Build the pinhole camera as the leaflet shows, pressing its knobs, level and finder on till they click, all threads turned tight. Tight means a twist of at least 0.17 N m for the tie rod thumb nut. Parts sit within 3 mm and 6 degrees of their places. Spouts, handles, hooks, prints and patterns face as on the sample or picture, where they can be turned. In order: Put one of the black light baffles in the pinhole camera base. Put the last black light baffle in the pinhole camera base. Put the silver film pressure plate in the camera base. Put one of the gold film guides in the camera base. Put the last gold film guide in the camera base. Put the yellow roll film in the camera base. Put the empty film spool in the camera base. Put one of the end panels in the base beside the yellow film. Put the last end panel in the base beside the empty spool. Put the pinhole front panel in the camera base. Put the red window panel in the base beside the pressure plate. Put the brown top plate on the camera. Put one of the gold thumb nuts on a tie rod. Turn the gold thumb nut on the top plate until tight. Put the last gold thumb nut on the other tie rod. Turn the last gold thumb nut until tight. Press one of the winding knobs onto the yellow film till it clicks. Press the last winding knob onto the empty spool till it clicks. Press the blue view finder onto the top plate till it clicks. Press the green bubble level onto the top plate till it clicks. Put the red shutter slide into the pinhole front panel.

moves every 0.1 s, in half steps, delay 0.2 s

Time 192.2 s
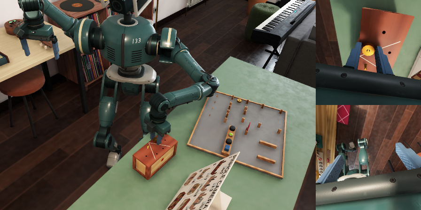C540 R399648487500600501401500510110e370609554 L517718445499600500576501435030e574676493

L500500500500388500500
L500502500501390498500
L500502500501390498500
L500500500500388500500
L499498502500388500500
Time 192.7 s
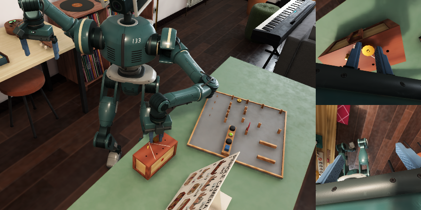C540 R399648487500600501401500510110e370609554 L517718445499600500595501533030e574678493

L499500502500388500500
L500500500500388500500
L500500500501388498500
L500500500501388498500e498500499
L500500500500402500470
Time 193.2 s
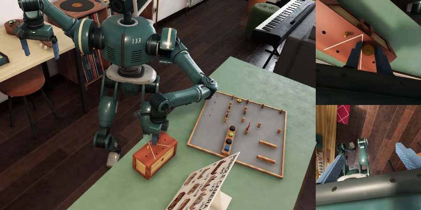C540 R399648487500600501401500510110e370609554 L517718445499600499519501598030e573680494

L500500500500476500500
L500502500500556500500
L500500500500594500500
L500500500500602500500
L500500500500602500500
